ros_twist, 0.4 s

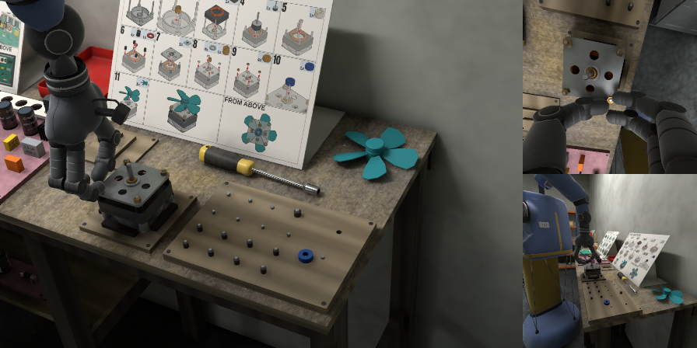R 555 0 64, -1 -1 -100, -44 -90 1, 0, tips 0 -13 159, 15 12 161, -15 5 157. Camera 787 -917 766, 2 79 -62, 99 -9 -7

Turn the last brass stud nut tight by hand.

twist: {linear: {x: 0.007, y: 0.005, z: 0.000}, angular: {x: -0.01, y: -0.01, z: -1.16}}
gripper: {position: 0.000}
thumb: {thumb_x: 0.000, thumb_y: 0.000, thumb_z: 0.000}
index: {index_x: 0.000, index_y: 0.000, index_z: 0.000}
middle: {middle_x: 0.000, middle_y: 0.000, middle_z: 0.000}
